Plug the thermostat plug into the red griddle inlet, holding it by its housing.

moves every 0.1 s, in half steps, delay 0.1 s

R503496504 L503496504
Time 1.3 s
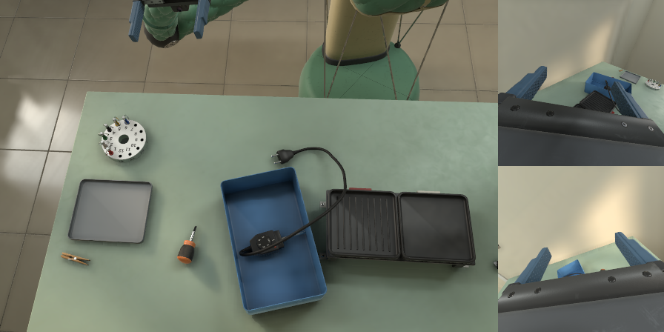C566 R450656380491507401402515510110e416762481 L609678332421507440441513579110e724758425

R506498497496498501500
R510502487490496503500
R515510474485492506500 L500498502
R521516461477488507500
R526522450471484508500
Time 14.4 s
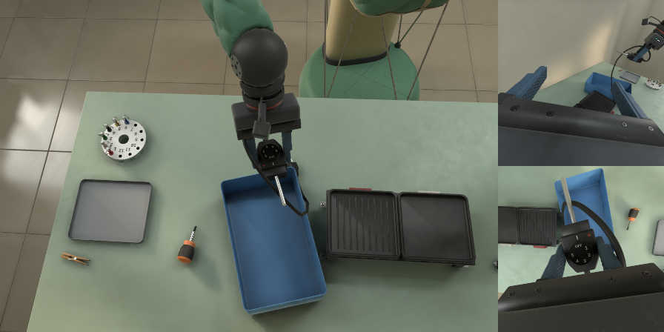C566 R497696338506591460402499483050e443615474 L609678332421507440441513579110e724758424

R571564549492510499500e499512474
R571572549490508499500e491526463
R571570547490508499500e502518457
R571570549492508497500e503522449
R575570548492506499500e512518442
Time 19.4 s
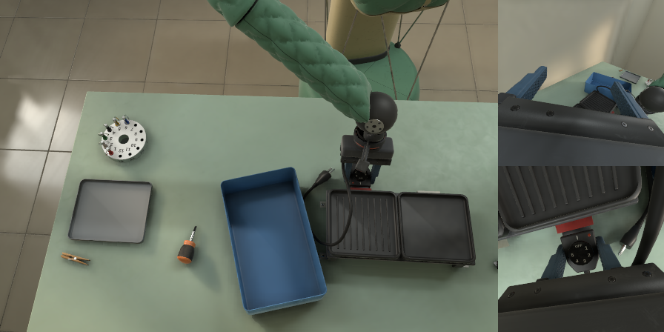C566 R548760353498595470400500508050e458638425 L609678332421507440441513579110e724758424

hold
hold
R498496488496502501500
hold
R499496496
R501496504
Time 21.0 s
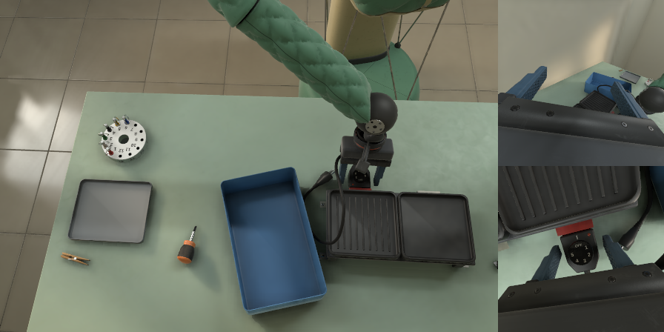C566 R548760353497595468400500509071e459638425 L609678332421507440441513579110e724758424

R501460508e472530504
R500434512498500500500e472510518
R500412518494500501519e480486529
R503398524488498500500
R504392528480496501533
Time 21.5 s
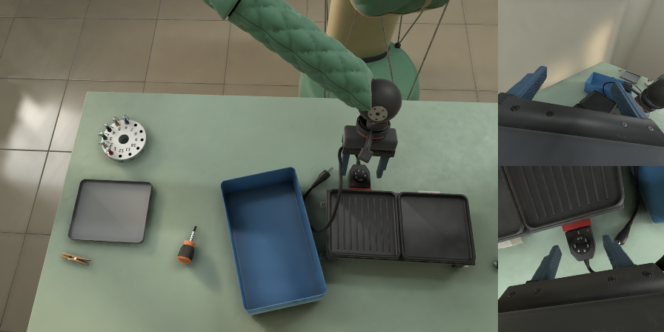C566 R548748354497594466400500509071e452639430 L609678332421507440441513579110e724758424

R503396526476496501500
R505410524478496503516
R502434518484498502500
R502454512490498501500
R503478506496500501500
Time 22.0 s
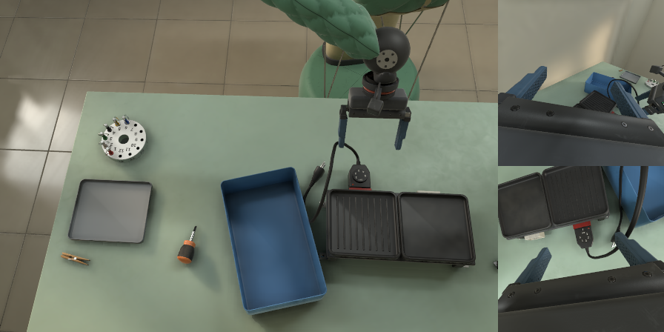C566 R549725360497587450400500506110e447631444 L609678332421507440441513579110e724758424

hold
R502496502
hold
hold
hold
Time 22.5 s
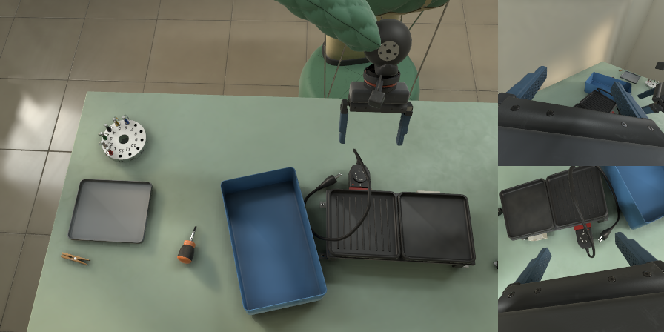C566 R549722360497586449400500506110e446630446 L609678332421507440441513580110e724758424

hold
hold
hold
hold
hold
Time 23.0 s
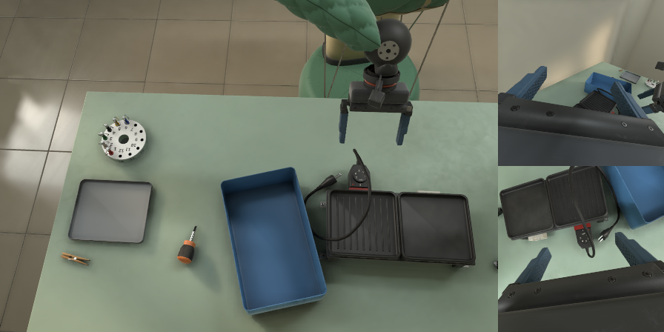C566 R549722361497586449400500506110e446630446 L609678332421507440441513579110e724758424

hold
hold
hold
hold
hold
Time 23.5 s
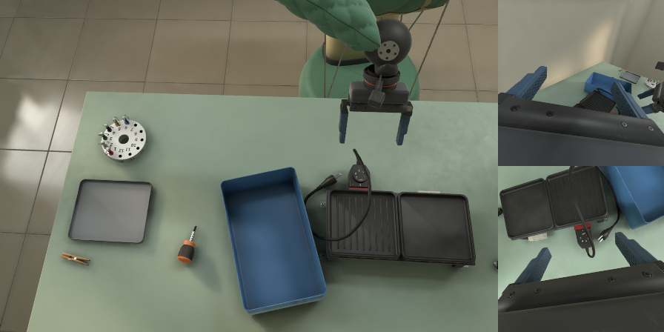C566 R549722361497586449400500506110e446630446 L609678332421507440441513579110e724758424

done
